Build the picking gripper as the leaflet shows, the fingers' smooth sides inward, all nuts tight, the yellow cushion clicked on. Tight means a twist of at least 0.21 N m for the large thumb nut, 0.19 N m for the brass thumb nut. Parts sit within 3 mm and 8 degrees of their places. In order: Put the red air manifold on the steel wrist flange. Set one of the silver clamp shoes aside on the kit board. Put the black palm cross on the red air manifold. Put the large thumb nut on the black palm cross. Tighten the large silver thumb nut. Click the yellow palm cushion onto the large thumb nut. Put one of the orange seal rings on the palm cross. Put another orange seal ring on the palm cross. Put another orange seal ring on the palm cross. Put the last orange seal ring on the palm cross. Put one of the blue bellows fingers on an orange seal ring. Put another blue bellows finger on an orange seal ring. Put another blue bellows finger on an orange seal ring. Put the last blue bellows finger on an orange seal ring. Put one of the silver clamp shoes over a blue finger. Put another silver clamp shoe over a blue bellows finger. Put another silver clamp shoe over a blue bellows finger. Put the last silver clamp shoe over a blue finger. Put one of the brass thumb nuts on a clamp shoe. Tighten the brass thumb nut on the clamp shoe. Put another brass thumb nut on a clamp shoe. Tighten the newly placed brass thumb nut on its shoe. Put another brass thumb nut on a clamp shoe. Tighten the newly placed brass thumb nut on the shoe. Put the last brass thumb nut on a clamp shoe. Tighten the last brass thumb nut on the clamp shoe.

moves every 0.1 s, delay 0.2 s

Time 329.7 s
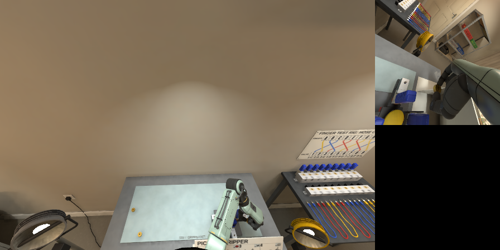C536 R580718318491597476593500464009t522536628i524574630m508553576r486552568e513669264

R473521482500485501500
R482528486500491500500
R490531492500496500500t500503499i501495498m500501499
R496527497t500501500i501496499m500501500
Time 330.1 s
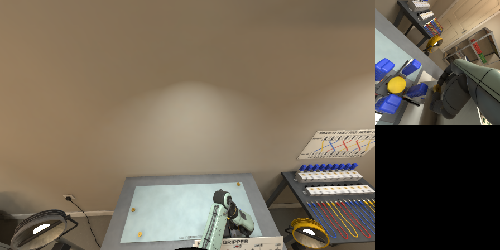C536 R568724311497597474599500489009t522536628i524574630m508553576r486552568e503672247

R499519500t500502499i501496498m500500501r501499501
R500508500i501495498
Rt499503498m500499500r501500500
Rt499501499i500497498
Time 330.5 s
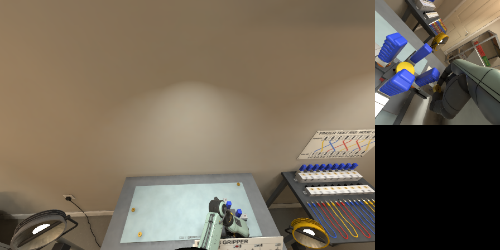C536 R565736308498596474600500492009t522535629i524574631m508554576r486552568e501672243

R500500500m500500502r500500501
Rm500500503r499499503
Ri501497499m500500503
Rr500499502
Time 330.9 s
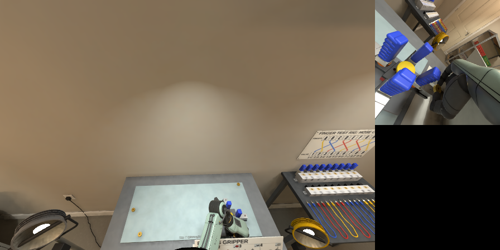C536 R565736309498597474600500492009t522536629i524574630m508553577r487551568e501672243

hold
hold
R500501501
R500502501
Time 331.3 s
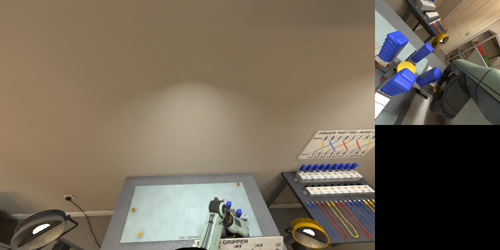C536 R565736309498597474600500492009t522535629i524574630m508553580r486550571e501672243

R500503501
R500504500
R500505500
R500505500
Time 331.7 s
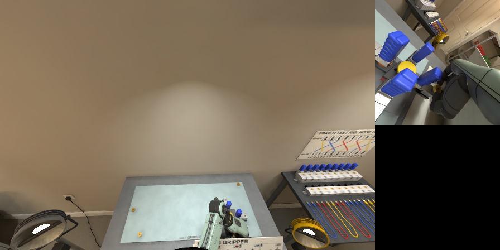C536 R565737309498597474600500492009t522535629i524574630m508553580r487550571e501672244

R500504500
R500503500
R500502500
hold
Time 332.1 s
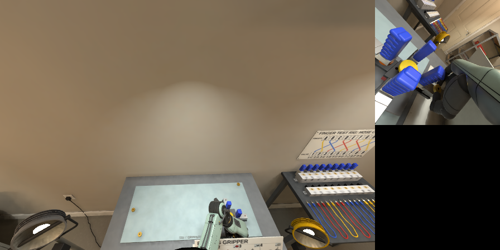C536 R565739309498597474600500492009t522536629i524574630m508553580r487550571e501672244

hold
Ri500498499m500500501
Rt500501500i500499500m500500501
Rt500499500i500501500m500500499
Rm500500499
Rt500499500i500501500
Rt500498500i500501500
Rt500495500i500504500
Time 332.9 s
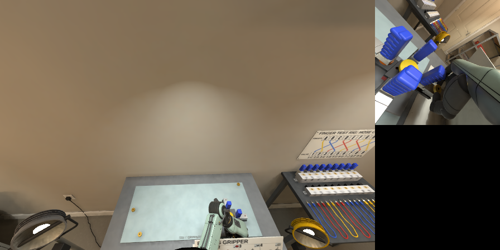C536 R566739309498597474600500492011t521534629i524576631m508553580r487550571e501672244

hold
Rt500498500i499504500m500499504r500499503
Rt501501500m500499507r500499506
Rm500500507r500499506
R500500499502501500500m500500505r500499505
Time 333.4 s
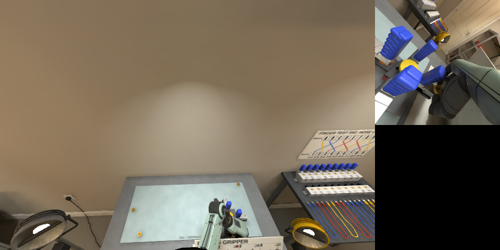C536 R566739309498597474600500492018t521530629i524580631m508553580r487550572e501672244

R500500499503504499500m500500503
R500501499504506499500
R500501500505507500500m500500501
R499500499505508500500
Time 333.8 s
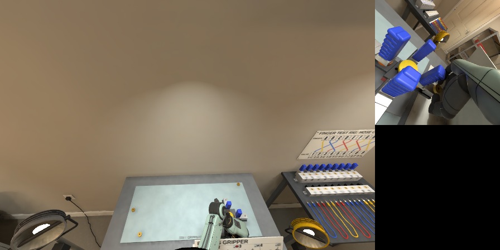C536 R566740309498597476599500489017t522531629i523581631m508552588r487548579e501672243

R499500499505508499500
R500500500504506499500
R500500500502503499500
R500500500501501500500
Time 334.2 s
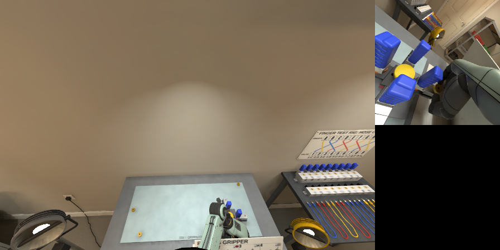C536 R565740309496599484598500478017t522531629i523581631m508552589r487548579e501672243

hold
hold
hold
hold
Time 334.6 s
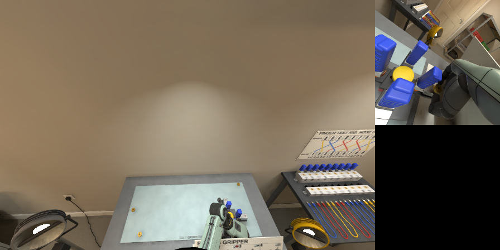C536 R565740309496599487597501475017t522531629i523581631m508552589r487548579e500672243

R501500501
R502500501500500499500
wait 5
Rt500504500i500496500
Rt500505500i501495500
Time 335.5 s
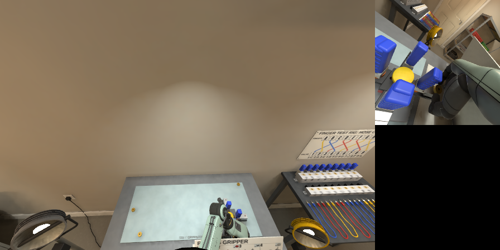C536 R566740309497599487597500475017t522531629i523581631m508552589r487548579e501672243

Ri501495500
Rt500499500i501495500
Rt500498499i500495500
Rt500499499i500499499
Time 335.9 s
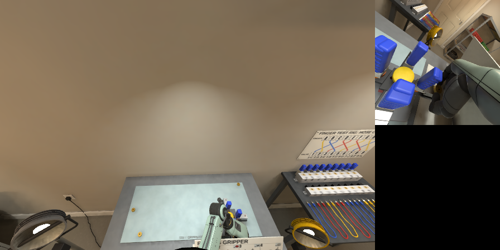C536 R566740309497599487597500475011t522534629i524576631m508552589r487548579e501672243

Rt500503499i500499499m500500499r500501499
Rt500504499i500499499m500500496r500500497
Rt500504499i500498499r500500496
Ri500497499m500500496
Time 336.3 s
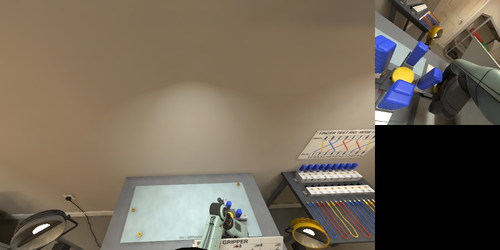C536 R566740309497599487597500475011t522533629i524574630m508552589r487548579e500672243

Rm500500496r500500497
Rm500500496r500501497
hold
hold
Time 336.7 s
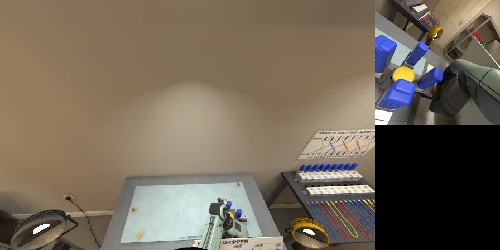C536 R566740309497599487597500475010t522535629i524574631m508552583r487548574e501672243

Rm500501499r500501498
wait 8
Ri500500499m500500502r500500501
Rt500498500i500504500m500500503r500500503
Rt499497500i502504500m500500504
Rt494498500i506502500r500499503
